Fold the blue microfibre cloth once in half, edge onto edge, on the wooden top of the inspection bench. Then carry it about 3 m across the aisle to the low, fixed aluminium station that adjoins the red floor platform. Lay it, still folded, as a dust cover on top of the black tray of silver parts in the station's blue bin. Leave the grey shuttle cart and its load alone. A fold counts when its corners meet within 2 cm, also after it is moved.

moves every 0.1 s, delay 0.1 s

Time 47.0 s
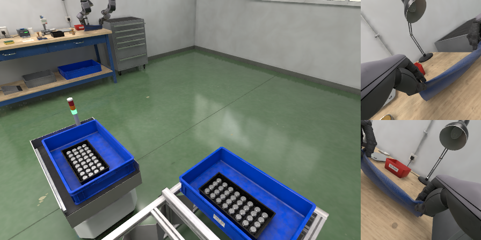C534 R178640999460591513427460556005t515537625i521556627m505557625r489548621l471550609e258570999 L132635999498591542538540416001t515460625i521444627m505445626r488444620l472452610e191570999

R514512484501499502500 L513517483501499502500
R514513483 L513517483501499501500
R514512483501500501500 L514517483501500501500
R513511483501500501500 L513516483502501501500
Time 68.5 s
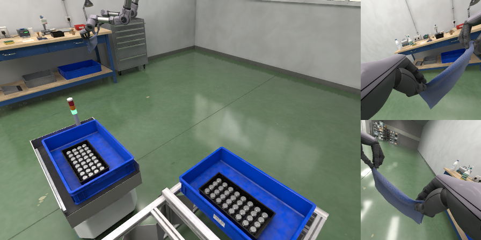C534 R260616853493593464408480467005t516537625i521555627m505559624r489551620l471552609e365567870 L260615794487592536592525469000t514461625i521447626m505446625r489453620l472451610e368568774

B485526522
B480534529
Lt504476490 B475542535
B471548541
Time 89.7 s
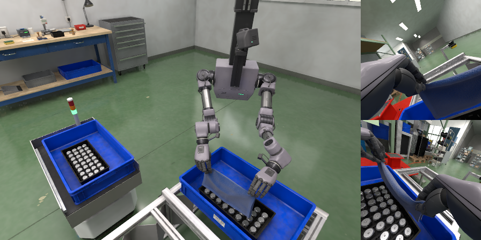C534 R534702435528593476468485406004t514539624i521555627m505559624r489551620l471552609e548698539 L576695396453580462554560559000t512460624i521447626m505444625r489453620l472451610e625675507

R500517496502507500500 L497514494496500501500e502480493
R500513499501505500500 L499511498497500500500e503487495
L500506500
R500503500 L500503500
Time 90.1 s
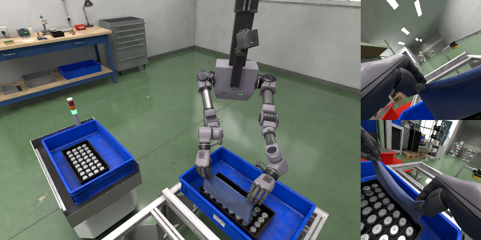C534 R534709433526593475458488410004t514539624i521555627m505560624r489551620l471552609e550699540 L574701392453577457553564556000t512460624i521447626m505444625r489453620l472451610e626665503

hold
hold
hold
hold
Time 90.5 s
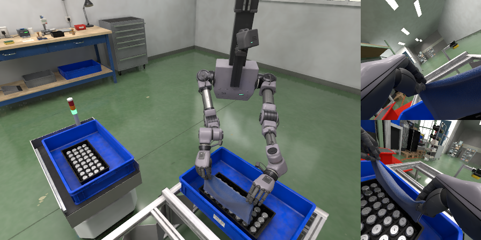C534 R534710433526593475458488410004t514539624i521555627m505560624r489551620l471552609e550699540 L574702392453577457553564556000t512460624i521447626m505444625r489453620l472451610e626664503

hold
hold
hold
hold
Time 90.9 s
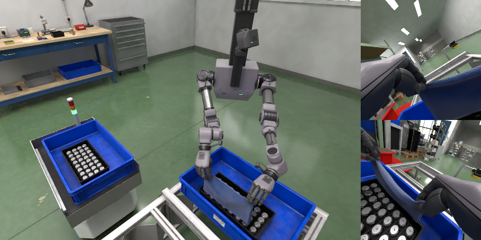C534 R534710433526593475458488410004t514539624i521555627m505560624r489551620l471552609e550699540 L574702392453577457553564556000t512460624i521447626m505444625r489453620l472451610e626664503

R500500500501500500500
hold
hold
hold
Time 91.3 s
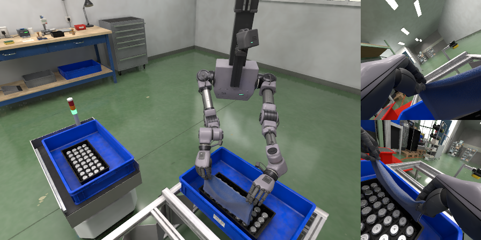C534 R534710433526594476458488410004t514539624i521555627m505560624r489551620l471552609e550699539 L574702392453577457553564556000t512460624i521447626m505444625r489453620l472451610e626664503

hold
hold
hold
hold
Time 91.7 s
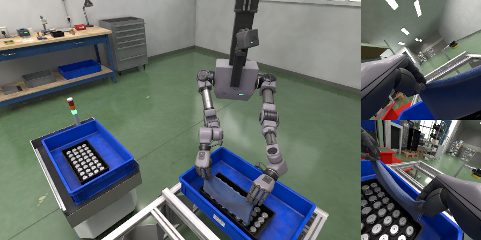C534 R534710433526594476458488410004t514539624i521555627m505560624r489551620l471552609e550699539 L574702392453577457553564556000t512460624i521447626m505444625r489453620l472451610e626664503

R501506501500499499500 L501506501500500499500
R503512503501497497500 L503512503501501497500
R505518505503496496500 L505518505502502494500
R506520507503495495500 L507518506503502493500
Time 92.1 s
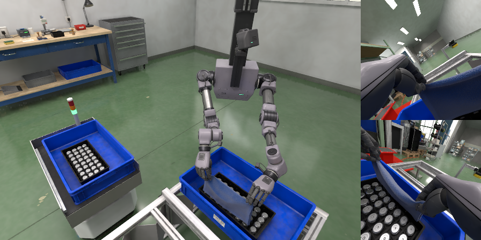C534 R535712434528593477460490409004t514539624i521555627m505560624r489551620l471552609e550700540 L575705393454578457555563556000t512460624i521447626m505444625r489453620l472451610e626665503

R509520509503494495500 L510519509504504493500e503511501
R512517512503494494500 L514518512505506493500e506521503
R513515513503495495500 L516518514505507493500e506524506
R512513511502495495500 L516517514505506493500e506522506
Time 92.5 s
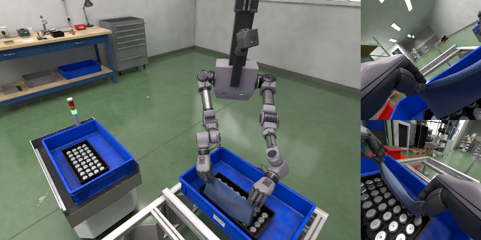C534 R539721438537591484467497406004t514539624i521555627m505559624r489551620l471552609e549704544 L580713398461585466565552555000t512460624i521447626m505444625r489453620l472451610e628671504

R511511509502496495500 L514518514505505492500e505517505
R509510508502496496500 L513518512505505493500
R508511508502496496500 L513519512505505493500
R508512507502496496500 L514519512505505493500
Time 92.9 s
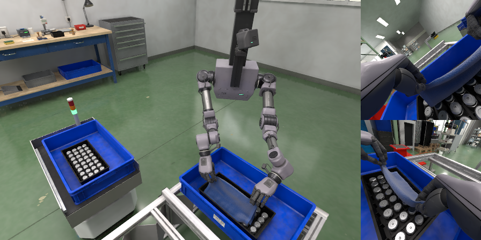C534 R544726443544589489473502404004t514538624i521555627m505559624r489551620l471552609e549706547 L587721404468591475574541553000t512460624i521447626m505444625r489453620l472451610e630675506

R508512508502496496500 L513520513505505493500
R508511508502496496500 L512519512505505493500
R507510507502497496500 L510517510505504494500
R506508505502498497500 L509514508504503495500
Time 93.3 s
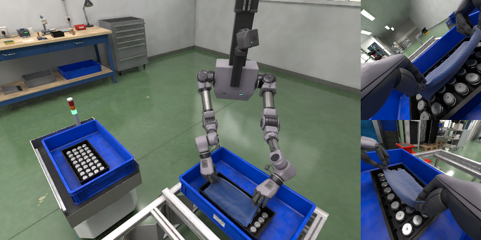C534 R548730446549587494479506402004t514538624i521555627m505559624r489551620l471552609e549708549 L592730409476596483582529550000t512460624i521447626m505444625r489453620l472451610e632675505

R505506504501498498500 L507511506503503496500
R504505503501498498500 L505508506502502497500
R502503502 L503503503
L501502502501501499500
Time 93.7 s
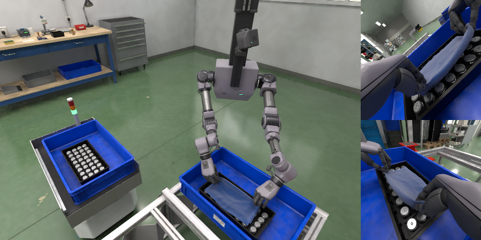C534 R550733448552585497481508402004t514538624i521555627m505559624r489551620l471552609e549709549 L595734412480597488584524548000t512460624i521447626m505444625r489453620l472451610e632674505

hold
L500499498500500500500
L500500499
hold
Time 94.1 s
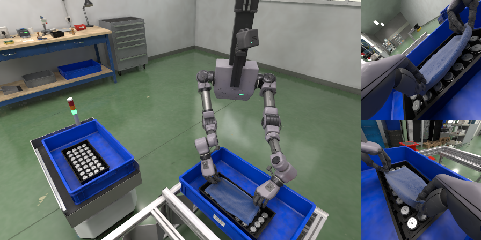C534 R550733448552585497481508402004t514538624i521555627m505559624r489551620l471552609e549709550 L595734412480597488585523548000t512460624i521447626m505444625r489453620l472451610e632672504

hold
hold
Rt504522491i499484494m500497499r500501500 Lt505478491i499516494m500505498r500499500
Rt502508496i500496498m500505501r499510502l498509502 Lt504492497i500503499m500495500r499489502l498490502
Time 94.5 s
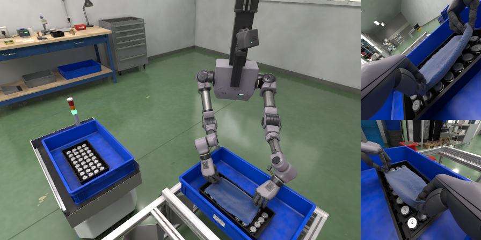C534 R550733448552585497481508402004t514538624i521555627m505559624r489551620l471552609e549709550 L595734412480597489585523548000t512460624i521447626m505444625r489453620l472451610e632673504

R500501500t501485501i502516501m500516502r498524503l495522502 L500501500t503516501i502481501m500482501r498475503l495476502
Rt501470500i503527499m500522501r498528502l494527501 Lt503531501i503468500m500471501r497465501l493465500
Rt501467500i503531498m500518500r498526499 L500500500t502534500i503466498r498474500
Rt500478499i502520498m500514499l497513499 Lt500522499i502480497m500485499
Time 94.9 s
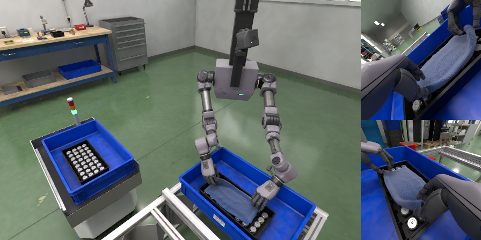C534 R550733448552585497481508402040t515520625i523573627m505577626r487575623l466575611e549709550 L595734412480597488585523548040t515480626i523426627m505423626r487424623l466423612e632672504

Rt500492499i501508499r499508499l498509498 Lt500508499m500494499r499493499l499494498
Rt500499500m500504500 Li500499500
Rl499503499
hold
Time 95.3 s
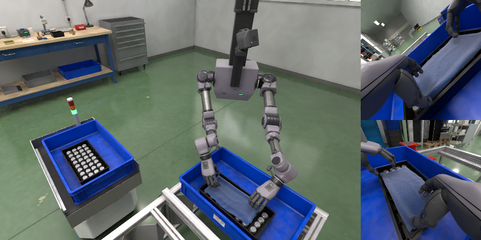C534 R550733448552585497481508402065t515506624i524587625m505587625r486587622l464584610e549709550 L595734412480597489585523548066t515494625i524413625m505413625r486413622l464413609e632672504

hold
R501500501l499504499
R501499501
R502499501 L500499500
R502499501
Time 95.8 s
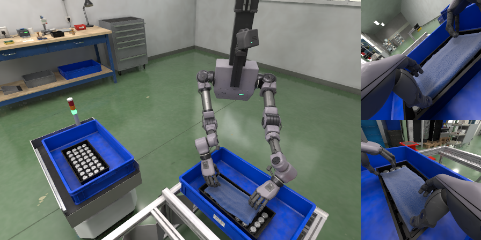C534 R550733448552585497481508402065t515507624i524587625m505587625r486587622l463588609e549709550 L595734412480597489585523548065t515494625i524413625m505413625r486413622l463413609e632672504

R502499502 L500498500
R502498503 L500497500
R503496503 L500496501
R503495502 L501495501
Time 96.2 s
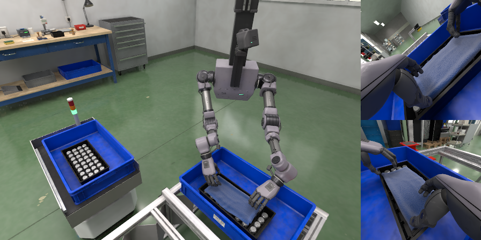C534 R551732449552585498481509402065t515507624i524587625m505587625r486587622l463589609e550709550 L595733412480597489585523548065t515494625i524413625m505413625r486413622l463413609e632674505

R502494502 L501496501
R502494502 L501494500
R503494502 L501494501
R503493502 L502493501
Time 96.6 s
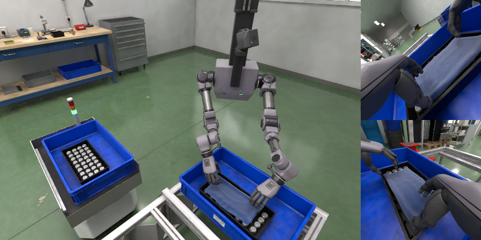C534 R552730450552585497481508402065t515507624i524587625m505587625r486587622l463589609e552709551 L596731412480597488585523548065t515494625i524413625m505413625r486413622l463413609e632678507

R502493502 L502493502
R502494501 L502495502
R501497501 L501497501
hold
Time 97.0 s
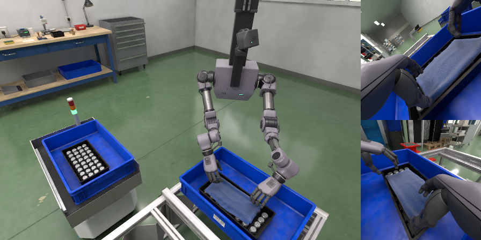C534 R553727451552585497481508402065t515507624i524587625m505587625r486587622l463589609e553709550 L596729413480597489585523548065t515494625i524413625m505413625r486413622l463413609e633681508

hold
R500498500 Li500499500m500499500r500499500
R498490501500500498500t500497500i500503500m500504500r500503500l500501500 L500494500t500504500i500496500m500496500r500496500l499497500
R497480503499500496500t500495500i500505500m500505500r500505500l499503499 L500488500t500505500i500495500m500495500r500495500
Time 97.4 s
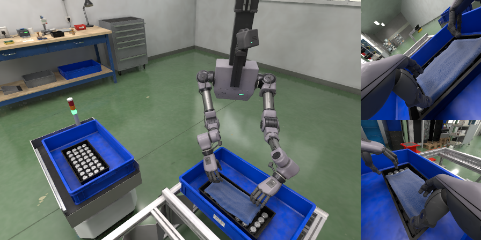C534 R553726451553585497482509402066t515506624i524587625m505587625r486587622l463589609e553709550 L596728413480597489585523548067t515494625i524412626m505412625r486412622l463412609e633681508

R493470505499500494500 L500481501t500504500
R489464509499501494500 L500477502l500498500
R482460515498503497500 L501473503
R476461521496506499500 L502471504
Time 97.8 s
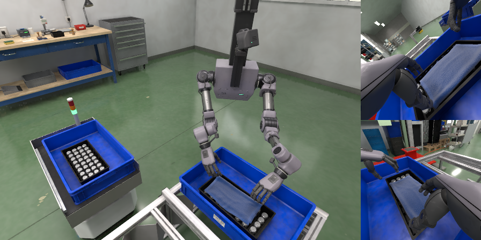C534 R548711455559581494480507402075t515502624i525591625m505591625r485592622l463592608e549709549 L597718414480597488585523548075t515498625i525408626m505408625r485408622l463409608e633682509

R469468526496506498500 L504470507
R462477530497504497500 L505470509
R458487531498503496500 L505471511
R456494532497503495500 L505472512
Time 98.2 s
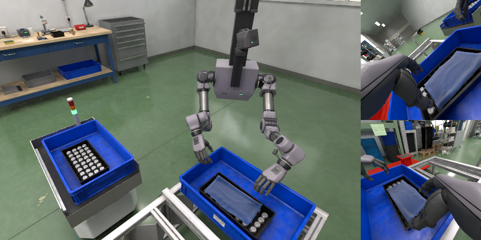C534 R536701465560579486473503404075t515502624i525592625m505591625r485592622l463592608e540712553 L599707417480597488585523548075t515498625i525408626m505408625r485408622l463410609e633684509

R456499533497503495500 L507473514
R458503532497503495500 L508476516
R462505529497503496500 L508479515
R468505524498502496500 L507484513
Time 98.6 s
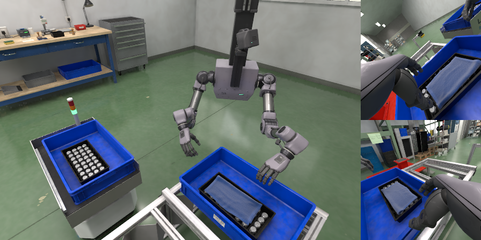C534 R518701478564574480469501405075t515502624i525592625m505592625r485592622l463592608e511718570 L601696423480597488585523548075t515498625i525408626m505408625r485408622l463410609e635687511

R475504518498501497500 L507487510
R483503512498501498500 L505492508
R492502506 L503496504
hold
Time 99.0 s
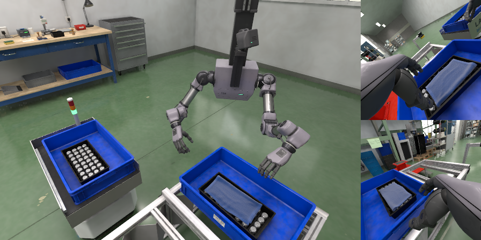C534 R508702485566571477467499406075t515502624i525592625m505592625r485592622l463592608e489713590 L604691427480597488585523548075t515498625i525408626m505408625r485408622l463410609e637689512

R500500499
hold
hold
hold
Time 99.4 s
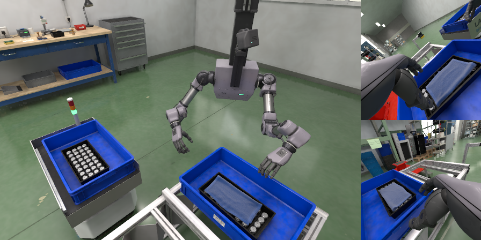C534 R508702485567571476467499406075t515502624i525592625m505592625r485592622l463592608e489713590 L604691427480597489585523548075t515498625i525408626m505408625r485408622l463410609e637689512

hold
R499500500
hold
L499500500
hold
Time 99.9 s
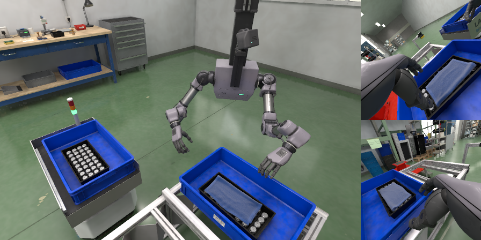C534 R508702485566571476467499406075t515502624i525592625m505592625r485592622l463592608e488712590 L604691427480597489585523548075t515498625i525408626m505408625r485408622l463410609e637689512

hold
hold
hold
hold
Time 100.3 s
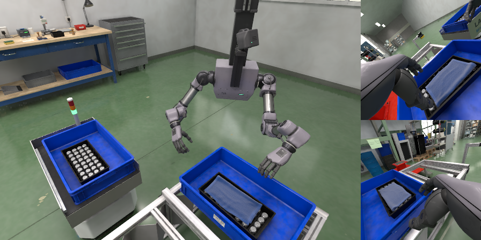C534 R508702485566571476467499406075t515502624i525592625m505592625r485592622l463592608e488712590 L604691427480597489585523548075t515498625i525408626m505408625r485408622l463410609e637689512

hold
hold
hold
hold
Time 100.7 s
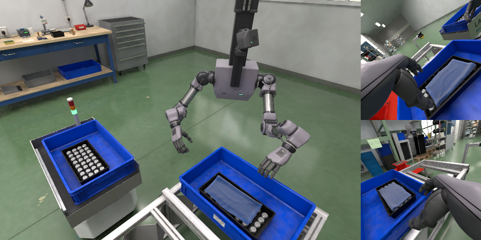C534 R508702485566571476467499406075t515502624i525592625m505592625r485592622l463592608e488712590 L604691427480597489585523548075t515498625i525408626m505408625r485408622l463410609e637689512

done
